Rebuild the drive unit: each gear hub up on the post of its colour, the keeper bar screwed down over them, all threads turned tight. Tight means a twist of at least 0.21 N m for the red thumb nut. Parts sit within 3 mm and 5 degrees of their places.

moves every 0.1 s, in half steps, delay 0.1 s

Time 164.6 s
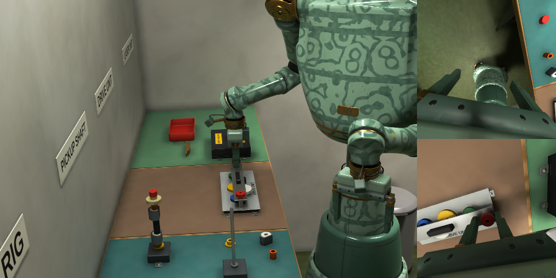C522 R516690660500600500482500598037e572622704 L584674531500600500418500557110e640635574

R500498503500382500500
R501498502500382500500
R501500502500382500500
R500500503498382501500
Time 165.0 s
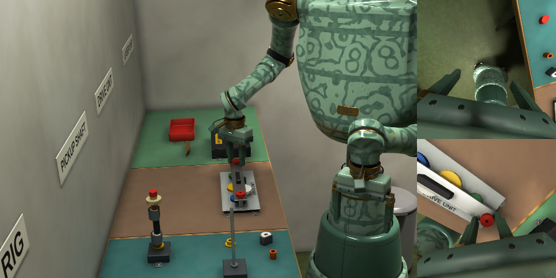C522 R516690660500600501412499547037e555613716 L584674531500600500418500557110e640635574

R500498503498382501500e424456529
R500498500500382500500
R500498500500382500500
R498498501500382500500e421454504
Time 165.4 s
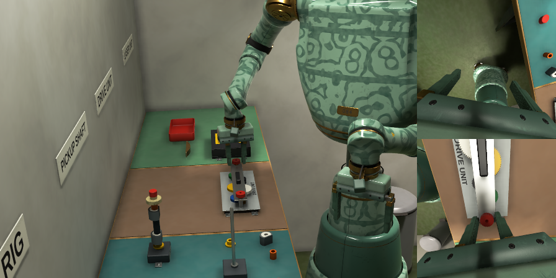C522 R516690660500600500408500461037e537603721 L584674531500600500418500557110e640636574

R498500501500384500500
R500500500500384500500
R500498500500382500500e424458485
R500498500499382498500
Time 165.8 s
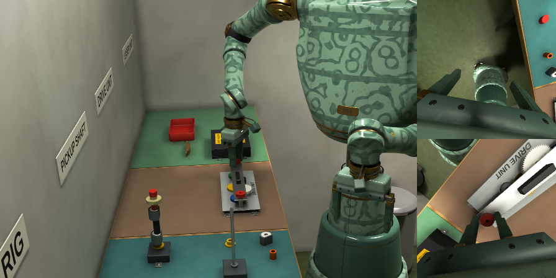C522 R516690660500600501473500404037e520594719 L584674531500600500418500557110e640635574

R498498501499382498500e434462475
R498498501500382500500
R500500500498382501500
R500500500498382501500e460478473
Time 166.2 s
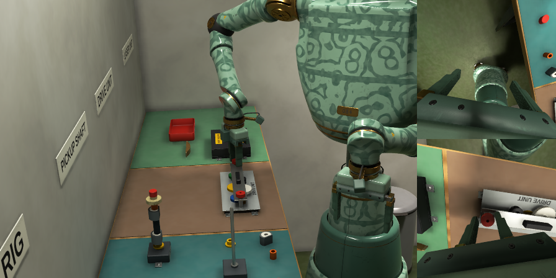C522 R516690660500600500559500419037e507586712 L584674531500600500418500557110e640636574

R500498500500382500500
R500498500500382500500
R500500500500400500492
R500500500500482500500e500500500
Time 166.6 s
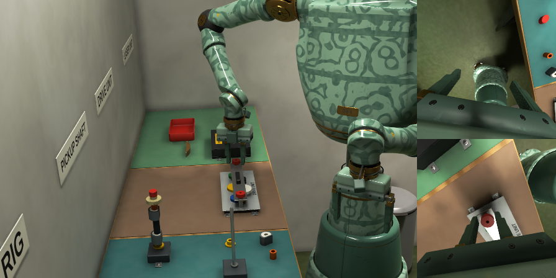C522 R516690660500600500600500490037e501583708 L584674531500600500418500557110e640636574

R500498500499570498463
R500500500500612500500e524514519
R497500500500620500500
R496500501500622500500e539518528
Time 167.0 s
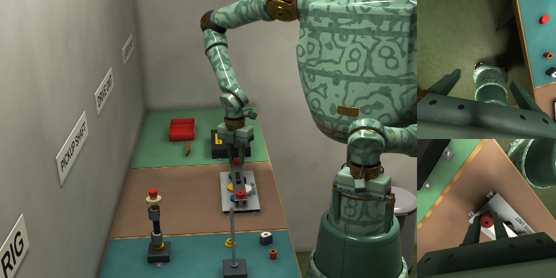C522 R517690660500600500572500431027e505585711 L584674531500600500418500557110e640636574

R496500501500622500500
R496500501500622500500e556530531
R494500502500622500500
R494500502500620500500e573538528
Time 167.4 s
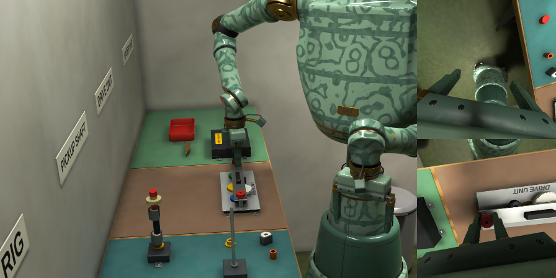C522 R517690660501600499490500400027e517592717 L584674531500600500418500557110e640636574

R495500504503620500500
R495500504503622500500e584546515
R496500505502622499500
R498500507502622499500
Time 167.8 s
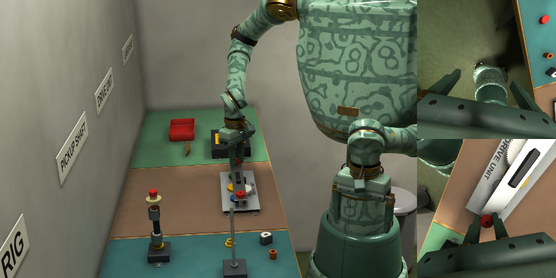C522 R517690659501600499416500445027e534601721 L584674531500600500418500557110e640635574

R498500507503622500500e587546493
R499500506503622500500
R502502506502620499500
R502502506500620497500e583544468
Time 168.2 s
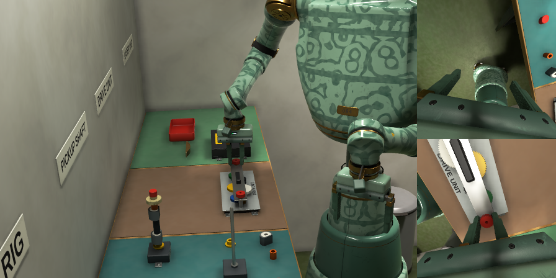C522 R516690659499600500405499531026e551611718 L584674531500600500418500557110e640635574

R504500505500622497500
R505500504500622497500
R504502502500622497500
R506502501499622496500e573542433
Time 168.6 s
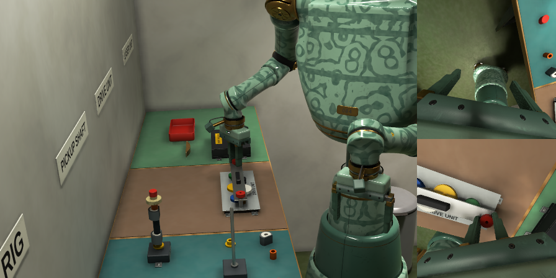C522 R515690660499600501465499594026e568620708 L584674531500600500418500557110e641635574

R506502498498620497500
R506502498498620497500
R505502496498614497500
R506502495497572500500
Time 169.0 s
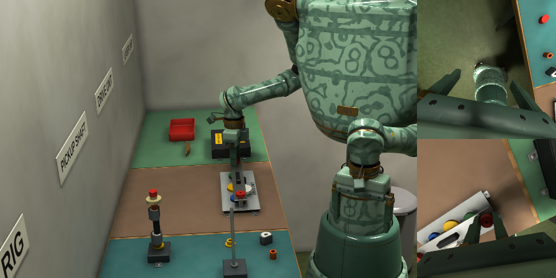C522 R516690661500600501549499587026e580628691 L584674531500600500418500557110e640635574

R505502494497528500500
hold
hold
R505500496497452500511
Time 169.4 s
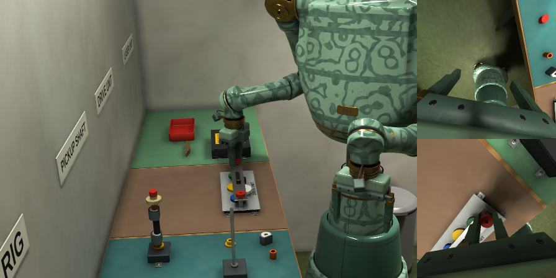C522 R516690661499600501559499581026e582628689 L584674531500600500418500557110e640635574

R503500498497402500500
R504500499499384498500
R504500505499382498500
R501500504499382498500
